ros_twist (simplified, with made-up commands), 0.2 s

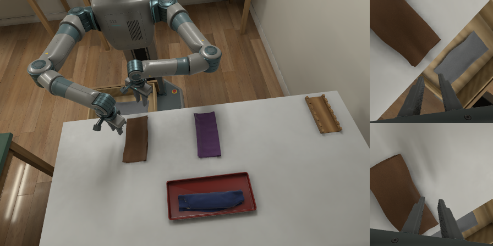R 667 -85 951, -10 -11 -99, -61 -78 15, 30. L 511 40 952, -9 -11 -99, -61 -78 15, 33. Base. Camera 1259 242 1934, -51 1 -86, 11 99 -6

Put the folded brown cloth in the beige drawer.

right_twist: {linear: {x: 0.099, y: 0.094, z: -0.020}, angular: {x: -0.06, y: -0.04, z: 0.52}}
right_gripper: {position: 0.030}
left_twist: {linear: {x: 0.055, y: 0.007, z: -0.019}, angular: {x: -0.04, y: 0.04, z: 0.57}}
left_gripper: {position: 0.033}
cmd_vel: {linear: {x: 0.000, y: 0.000}, angular: {z: 0.00}}
